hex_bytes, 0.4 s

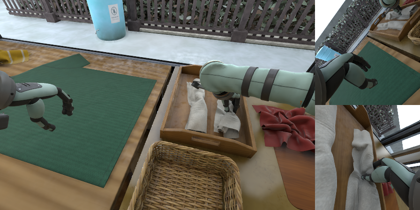R 257 411 376, 14 97 -22, 87 -1 50, 0, tips 17 42 104, 17 61 105, 4 43 106. L -219 264 225, 0 100 0, -33 0 -94, 34, tips 13 -16 104, 18 -63 105, 3 -62 105. Base. Head 0 24. Camera 437, 0 70 71, 100 0 0

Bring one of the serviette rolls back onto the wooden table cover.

80080080080080080062A7F972B7EF80C8407F77FE8B37E7800800800800800800957800800800800800800800800800800800800800800
